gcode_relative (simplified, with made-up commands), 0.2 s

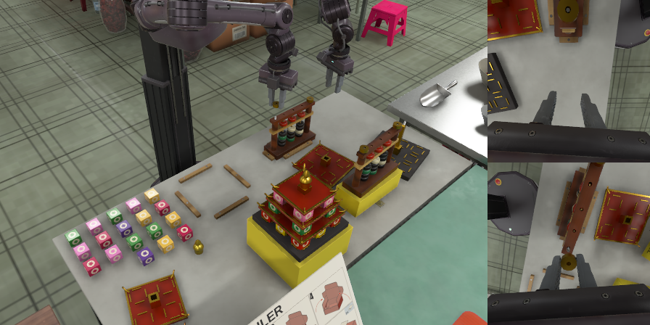R 454 -123 1036, 0 0 -100, 100 2 0, 23. L 551 135 988, 0 0 -100, -90 44 0, 38. Base. Camera 933 -1152 1812, -37 64 -67, 86 50 0

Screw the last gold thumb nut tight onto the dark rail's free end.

T1 G91 G1 X-0.7 Y0.6 Z-10.4 A0.0 B0.0 C0.0 S1.4
